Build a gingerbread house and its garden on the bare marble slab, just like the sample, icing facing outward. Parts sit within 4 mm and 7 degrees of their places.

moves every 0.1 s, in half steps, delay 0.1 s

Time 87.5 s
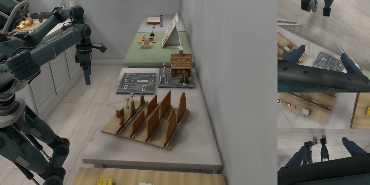C527 R436607501500600499514499401110e399565438 L411600592500600501486499599110e369557652

hold
R500496500 L500496500
R500482500e500482500 L500482500e500482500
R500466500e500464500 L500466500e500464500
R500454500e500456500 L500454500e500456500
R500450500e501456502 L500450500e499456498
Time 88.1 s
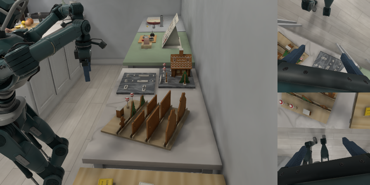C527 R436601501500600499514499401110e399561438 L411595592500600501486499599110e369553652

R500452500e501458502 L500452500e499458498
R500458500e500460500 L500458500e500460500
R500462500e500460500 L500462500e500460500
R500462500e500460500 L500462500e500460500
R500466500e499462498 L500466500e501462502
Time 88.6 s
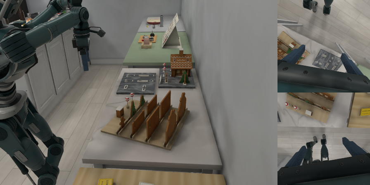C527 R436589501500600499514499401110e399550438 L411582592500600501486499599110e368542652

R500476500e501468497 L500476500e501468502
hold
hold
hold
hold
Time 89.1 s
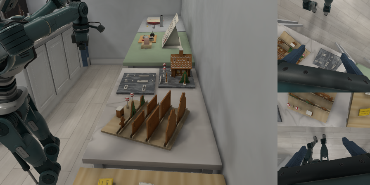C527 R436585501500600499514499401110e399543438 L411579592500600501486499599110e369535652

hold
B501499500
B508497497
B520492493
B532487489
B542483486
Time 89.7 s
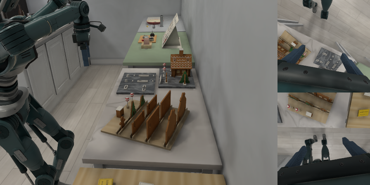C527 R439584500500600499513499401110e402543436 L415578590501600501487500599110e374535650

B549480484
B554478482
B556477481
B556477481
B552479483
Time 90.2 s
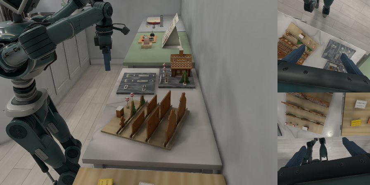C527 R466585484500600499507499400110e424543423 L447578576501600501493499600110e409535639

B547481484
B538484487
B528488490
B517493494
hold
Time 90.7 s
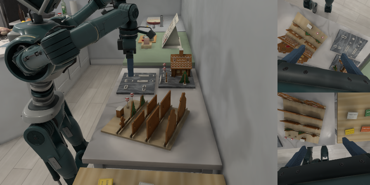C527 R488585470500600500501500400110e443543411 L475578562500600501499499600110e440535628

hold
hold
hold
hold
hold
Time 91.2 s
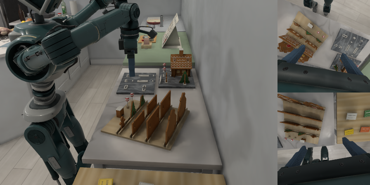C527 R488585469500600499501499400110e444543411 L475578562501600501499499600110e441535627

hold
R496500482 L499494496500498500460
R494500462 L499494490500496500460
R488500439 L498530482500492500460
R485500423 L499574477500490500460
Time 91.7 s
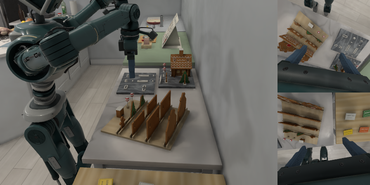C527 R488585465500600499501499400110e441545408 L476578561501600501497499600095e442535626

R485500417 L499598477500490500460
R485500417 L497600480500488500500e521526493
R483498417 L496596482500488500500e520524491
R484498419 L497596484500490500500e524532490
R487500435 L499598484499490498500e526536489
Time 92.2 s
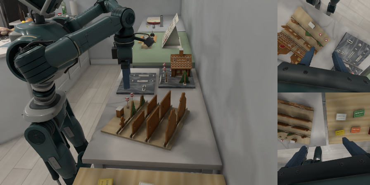C527 R484585443500600500501500400110e428551397 L475602555500600501487499599050e448542624

R494502456 L499598485499490498500e525538487
R496500476 L498600488498490501500e526540483
L499596490498488501500
L499598490499488498500
L499596492499490498500
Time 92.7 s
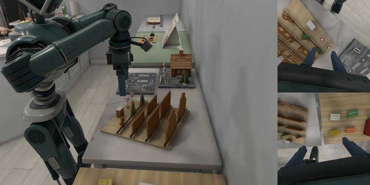C527 R482585432500600500501500400110e422554393 L475629551500600500476500597046e455553620

L497594492500490500500
L499584496500490500500
L499564496500494500500
L499544498499496498500e507520489
L500522500
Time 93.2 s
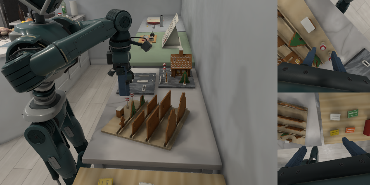C527 R482585432500600500501500400110e422554393 L475653549500600500468500595046e460566615

hold
hold
hold
L502516499500498500500
L506530498
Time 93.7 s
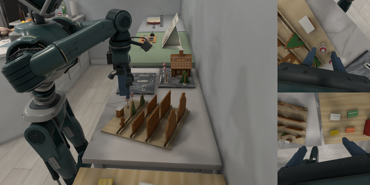C527 R482585432500600500501500400110e422554393 L475656549501600500467500594046e461567614

L504536499
L500532500
L500520500
hold
hold
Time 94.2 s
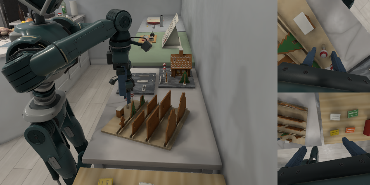C527 R482585432500600500501500400110e422554393 L475663549501600500466500594046e462571612

L500500500500500500472
hold
hold
hold
hold
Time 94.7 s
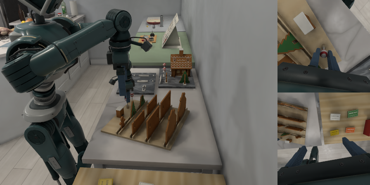C527 R482585432500600500501500400110e422554393 L475663549501600500466500594022e462572612

hold
hold
L500498500500500500496
hold
L500500500
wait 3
L500484500
L499466503
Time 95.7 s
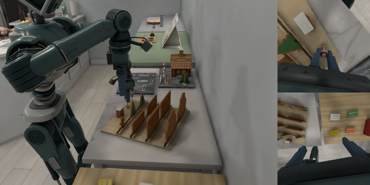C527 R482585432500600500501500400110e422554393 L475663549501600500466500594021e462572612

L489450523500496500500
L474446549501494502500
L469460578499492503500
L469478597500492500500e432476588
L474488606500492500500
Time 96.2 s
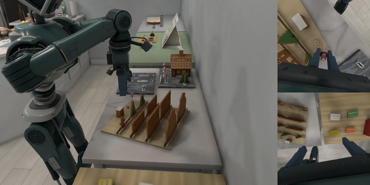C527 R482585432500600500501500400110e422554393 L471652559501600500462500593021e454565624

L479492608501492502500e408504585
L482496609503492501500e398520580
L484496611502492499500e391524570
L488498609500492500500e394522554
L492498610500492500500e396522543
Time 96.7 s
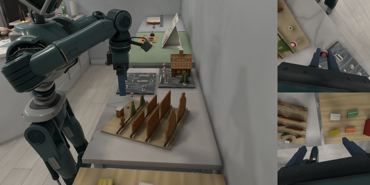C527 R482585432500600500501500400110e422554393 L465649589501600500455501589021e428566647

L495498611502490499500
L497500611502490499500
L501500609502492499500
L503502611502492499500
L505502610502492499500
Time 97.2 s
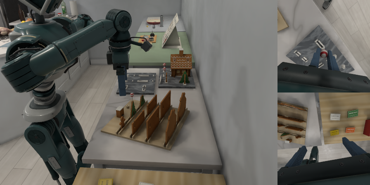C527 R482585432500600500501500400110e422554393 L464649619501600500448501585021e402571655

L509504609502492499500
L513506609502492499500
L517508608502490499500
L520514599502492499500
L525520587502494499500
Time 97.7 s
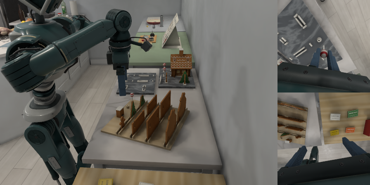C527 R482585432500600500501500400110e422554393 L467650650502600500441501581021e395572656

L522526560502494499500
L515530533
L506518513502498499500
hold
L500500500
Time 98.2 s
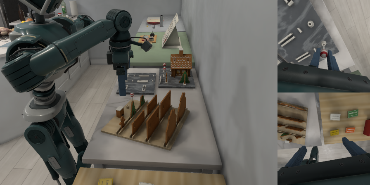C527 R482585432500600500501500400110e422554393 L471657664501600501438500578021e402572655

hold
hold
L501506497499500503500
L501512496497500503500
L499518498
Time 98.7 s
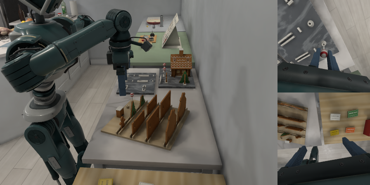C527 R482585432500600500501500400110e422554393 L471657664501600500437500578021e403572655

L500520500498500501500
L500518500
L500516500
L500510500
hold
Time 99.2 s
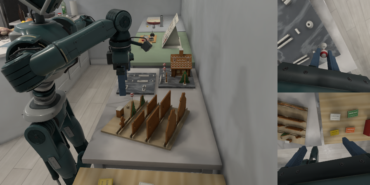C527 R482585432500600500501500400110e422554393 L471662663500600499438501578021e406572655

hold
L500500500500500500515
hold
hold
hold
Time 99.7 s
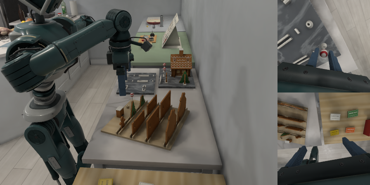C527 R482585432500600500501500400110e422554393 L471663663500600499438501578035e406573654

L500496500
L500484500
L501468496
L503450482500502500500
L503442465500504500500
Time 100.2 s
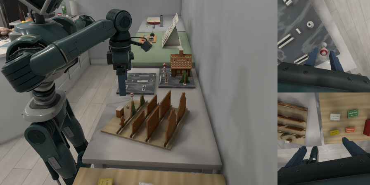C527 R482585432500600500501500400110e422554393 L471659663500600499437501578036e404572655

L508454434500506500500
L511472406500510500510
L511486393498510501500
L510492391498510501500
Re500502500 L511494389501510502500e542490492
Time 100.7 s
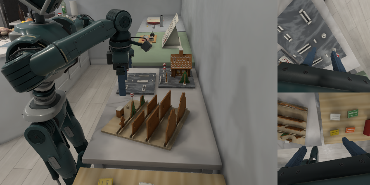C527 R482585432500600500501500400110e422554393 L473648644501600499443501582046e403571655

L512496391500510500500e551488489
L512496391498510501500e554490486
L510500389498510501500e563492481
L512500391500508500500
L512500391500508500500
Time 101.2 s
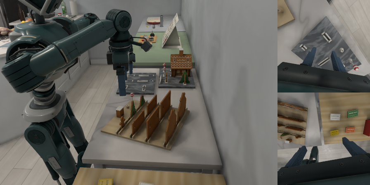C527 R482585432500600500501500400110e422554393 L476647613500600500451500587046e417569652

L510502391498510501500
L510504391498510501500
L512504391499510498500e581498446
L510508391499510498500e580498437
L510514398500510500500e572504438
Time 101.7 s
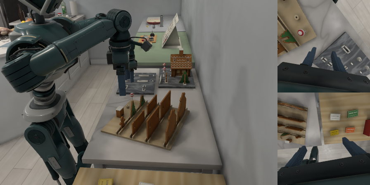C527 R482585432500600500501500400110e422554393 L480648583500600500459500591046e439568640

L510520408498508501500e565512434
L506528437498506501500
L504532467499506498500
L501522489
L501506497
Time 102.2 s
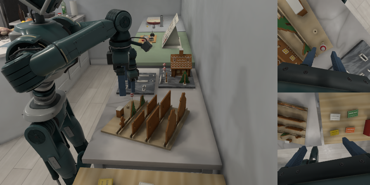C527 R482585432500600500501500400110e422554393 L482654563500600500466500594046e454571626

L500500500
hold
L500502500
L500516500
L501530502
L501536502
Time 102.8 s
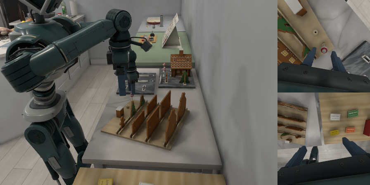C527 R482585432500600500501500400110e422554393 L482658562500600500466500594046e454572625

L500534500
L500520500
L500506500
hold
L500500500500500500472
hold
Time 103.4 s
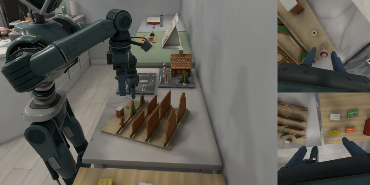C527 R482585432500600500501500400110e422554393 L482663562500600500466500594046e455576624

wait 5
L500500500500500500496
hold
hold
hold
hold
L500484500
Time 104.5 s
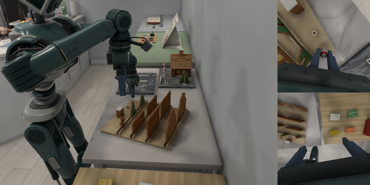C527 R482585432500600500501500400110e422554393 L482663562500600500466500594021e455576624

L499464504
L496448525500496500500
L491442549500490500500
L488458578501488502500
L485478600501488502500
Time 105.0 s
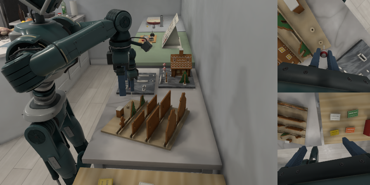C527 R482585432500600500501500400110e422554393 L481653568501600500463501593021e450570630

L482488609500488500500e418488565
L482492609500488500500
L482496609500488500500
L482498609503488501500
L482500611503488501500
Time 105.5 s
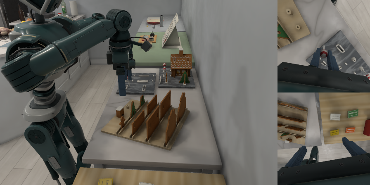C527 R482585432500600500501500400110e422554393 L476649597501600499453501588021e427568648

L483502609502488499500
L482504611502488499500
L483508607500490500500
L485514600500490500500
L485522589502490499500
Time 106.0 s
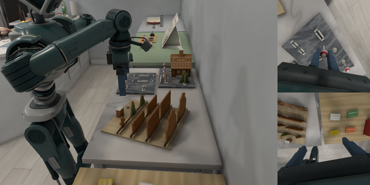C527 R482585432500600500501500400110e422554393 L471650627501600499443501582021e406570655

L489530561502492499500
L494534532502494499500
L500520513
L501506502
hold
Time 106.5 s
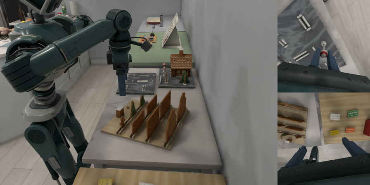C527 R482585432500600500501500400110e422554393 L469657641501600500438500578021e402572655

hold
L500506500498500501500
L500514500496498501500
L499518498
L500518500
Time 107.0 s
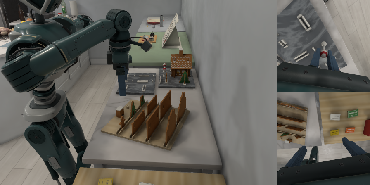C527 R482585432500600500501500400110e422554393 L469658641500600499437501578021e402572655

L500518500
L500516500
L500510500
hold
hold
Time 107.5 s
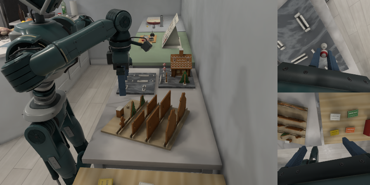C527 R482585432500600500501500400110e422554393 L469663641500600499437501578021e404572655

hold
hold
hold
L498502501
hold
hold
L498502501500500500515
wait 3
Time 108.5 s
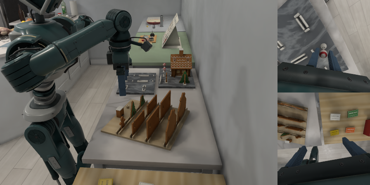C527 R482585432500600500501500400110e422554393 L469663641501600499437501578033e404572655

L502490499
L502476499
L502460493
L501446478500498500500
L501448453500494500500
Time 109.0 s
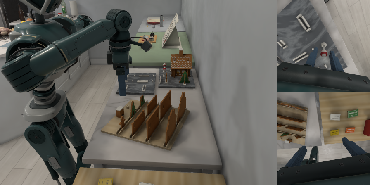C527 R482585432500600500501500400110e422554393 L469658641501600499437501578036e402572655

L501464422498492501500
L503480400498492501500
Re500502500 L503488394500490500500e548490492
L503492394500490500494
L503492396500490500500
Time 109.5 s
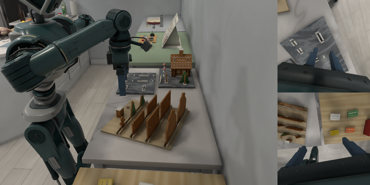C527 R482585432500600500501500400110e422554393 L469649619501600499432501573036e407570654

L501496394499490503500
L501496396498492501500
L501498396500492500500e581488465
L501498394500490500500
L503498394500490500500
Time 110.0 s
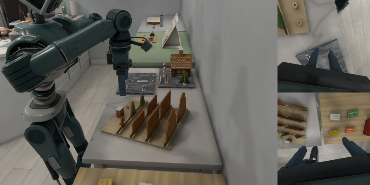C527 R482585432500600500501500400110e422554393 L470648591501600499426501567030e427568648

L501500394498490501500
L501498394498490501500
L501498394500490500500e578500424
L503500394500492500500e573502417
L503500396498492501500e563506416
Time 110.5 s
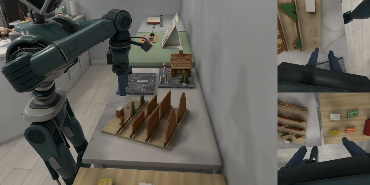C527 R482585432500600500501500400110e422554393 L470647561501600500420500559030e450569629

L501500396498490501500e555508412
L499502395499490498500e551508405
L501502394500492500500
L502502398500492500500
L501506396499490498500
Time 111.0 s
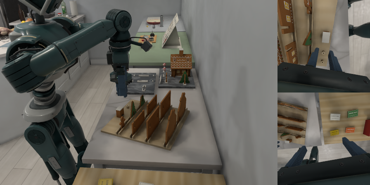C527 R482585432500600500501500400110e422555393 L470648532500600500415500552030e466571603

L501508396499490498500
L501510401498492501500
L499516410498492501500
L502522430499494498500
L503528457499496498500
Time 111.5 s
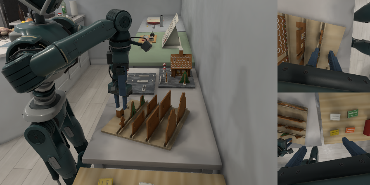C527 R482585432500600500501500400110e422555393 L471650505500600500410500545030e470576577

L502524480
L500512494
hold
hold
L501500502500498500500
